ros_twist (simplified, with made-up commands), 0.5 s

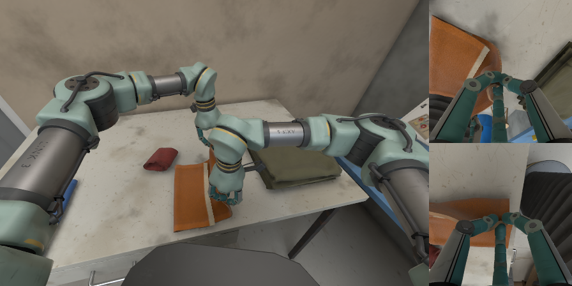R 399 7 872, 0 0 -100, -98 17 0, 4, tips 0 -13 148, 13 4 148, -3 2 139. L 595 64 902, -4 -14 -99, 96 -28 0, 0, tips 0 4 147, 8 -1 148, -7 -9 148. Base. Head 6 42. Camera 110 9 1350, 74 8 -67, 10 -99 0

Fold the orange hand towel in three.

right_twist: {linear: {x: -0.016, y: 0.010, z: 0.022}, angular: {x: -0.07, y: -0.02, z: -0.03}}
right_gripper: {position: 0.002}
right_thumb: {thumb_x: 0.000, thumb_y: 0.000, thumb_z: 0.000}
right_index: {index_x: 0.000, index_y: 0.000, index_z: 0.000}
right_middle: {middle_x: 0.000, middle_y: 0.000, middle_z: 0.000}
left_twist: {linear: {x: 0.001, y: 0.003, z: -0.022}, angular: {x: -0.02, y: -0.04, z: 0.00}}
left_gripper: {position: 0.044}
left_thumb: {thumb_x: 0.000, thumb_y: 0.000, thumb_z: 0.000}
left_index: {index_x: 0.000, index_y: 0.000, index_z: 0.000}
left_middle: {middle_x: 0.000, middle_y: 0.000, middle_z: 0.000}
cmd_vel: {linear: {x: 0.000, y: 0.000}, angular: {z: 0.000}}
head: {pan: 0.00, tilt: 0.00}
